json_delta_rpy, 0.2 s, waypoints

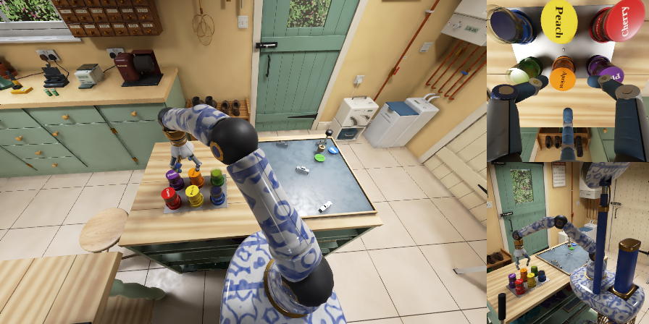R 508 349 153, 2 0 -100, 49 87 1, 69, tips 0 -42 146, 37 21 146, -37 21 146. Base. Head -4 50. Camera 17 145 742, 64 -5 -77, -8 -100 0

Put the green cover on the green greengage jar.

{"arm": {"position": {"x": 0.8, "y": -55.2, "z": -3.3}, "rotation": {"roll": -0.5, "pitch": 0.0, "yaw": -5.0}, "thumb": {"thumb_x": 0.0, "thumb_y": -0.3, "thumb_z": 0.0}, "index": {"index_x": 0.3, "index_y": 0.3, "index_z": 0.0}, "middle": {"middle_x": -0.3, "middle_y": 0.2, "middle_z": 0.0}}}
